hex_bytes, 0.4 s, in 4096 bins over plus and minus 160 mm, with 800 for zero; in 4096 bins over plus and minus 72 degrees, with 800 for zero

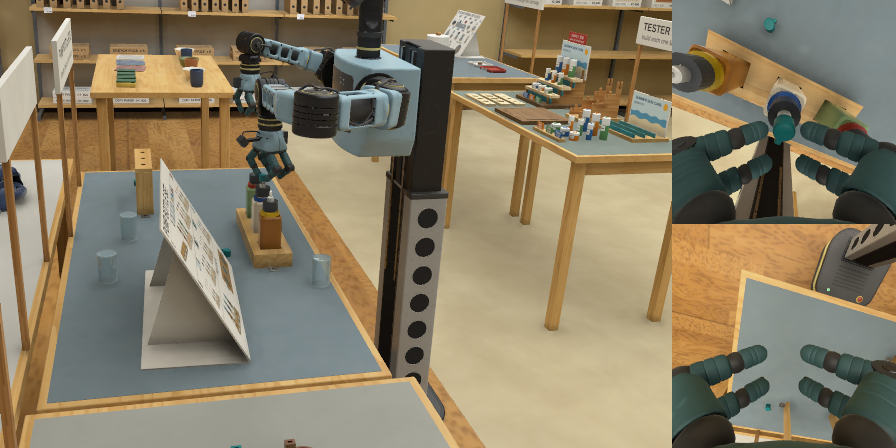R -238 529 2291, 0 100 0, 50 0 -86, 28, tips 19 -22 109, 19 22 109, -19 22 109, -19 -22 109. L -136 573 1784, 0 100 -1, -63 1 78, 26, tips 19 21 108, 19 -21 108, -19 -19 108, -19 19 107. Base. Camera 728, 2 35 94, 100 -5 0

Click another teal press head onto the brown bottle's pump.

800800800800800800C0280080080080080080080080080080080080086C7F06648027FE753C0280080B80F8007F580D8007F380C80080880F800800800
